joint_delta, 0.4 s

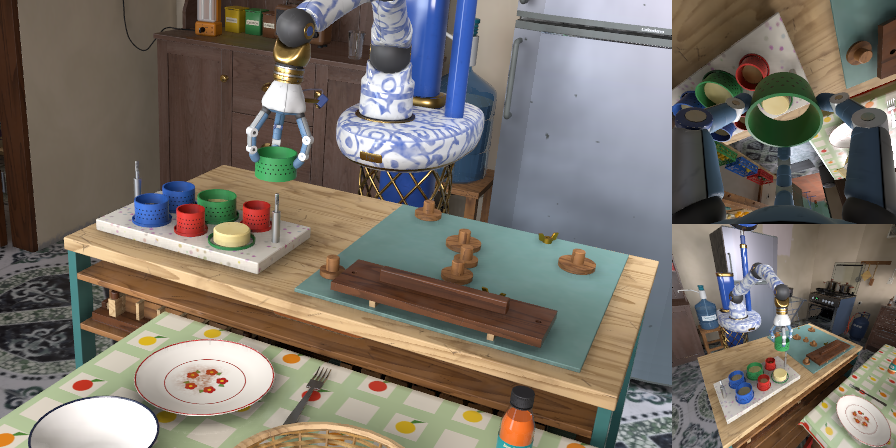R joints -21 48 -33 69 24 62 -43, 668 15 204, 14 -5 -99, 85 53 9, 78, tips 0 -48 147, 41 24 147, -39 23 146. Torso joints 566. Base. Camera 2034 784 698, -84 -39 -38, -44 90 6

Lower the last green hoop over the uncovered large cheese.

R629649531243518579492485t500518497i477487494m522487494
